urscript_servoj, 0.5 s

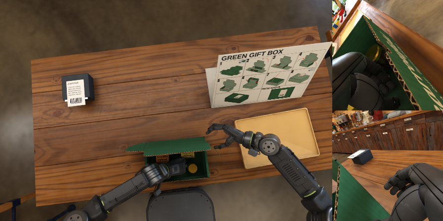R joints 48 53 -60 90 123 -41 1, 531 -135 939, -29 80 -53, 94 35 0, 50, tips 11 9 104, 18 72 106, 3 72 105, -10 73 102, -23 73 91. L joints 51 34 -81 101 69 -47 -33, 431 8 795, 12 -1 -99, 1 100 -1, 13, tips 12 -26 104, 17 -50 105, 4 -52 105, -11 -53 103, -23 -54 92. Torso joints 731. Base. Camera 518 44 1851, 16 -1 -99, -10 -100 0
servoj([0.8291, 0.9255, -1.0416, 1.5666, 2.1516, -0.7103, 0.0256]) # right
rq_move(97) # right
set_thumb([0.011, 0.009, 0.104]) # right
set_index([0.018, 0.072, 0.106]) # right
set_middle([0.003, 0.072, 0.105]) # right
set_ring([-0.010, 0.073, 0.102]) # right
set_little([-0.023, 0.073, 0.091]) # right
servoj([0.8899, 0.5971, -1.4095, 1.7572, 1.2047, -0.8152, -0.5677]) # left
rq_move(215) # left
set_thumb([0.012, -0.026, 0.104]) # left
set_index([0.017, -0.050, 0.105]) # left
set_middle([0.004, -0.052, 0.105]) # left
set_ring([-0.011, -0.053, 0.103]) # left
set_little([-0.023, -0.054, 0.092]) # left
set_torso([0.731])
set_base([0.000, 0.000, 0.0000])

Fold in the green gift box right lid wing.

servoj([0.8788, 0.8756, -1.0920, 1.6042, 2.0616, -0.6529, 0.1483]) # right
rq_move(109) # right
set_thumb([0.013, 0.010, 0.105]) # right
set_index([0.018, 0.070, 0.106]) # right
set_middle([0.003, 0.069, 0.105]) # right
set_ring([-0.010, 0.068, 0.102]) # right
set_little([-0.023, 0.070, 0.091]) # right
servoj([0.8838, 0.5965, -1.4133, 1.7471, 1.2026, -0.8097, -0.5738]) # left
rq_move(242) # left
set_thumb([0.013, -0.032, 0.103]) # left
set_index([0.017, -0.048, 0.105]) # left
set_middle([0.004, -0.049, 0.104]) # left
set_little([-0.023, -0.055, 0.092]) # left
set_base([0.000, 0.000, 0.0001])
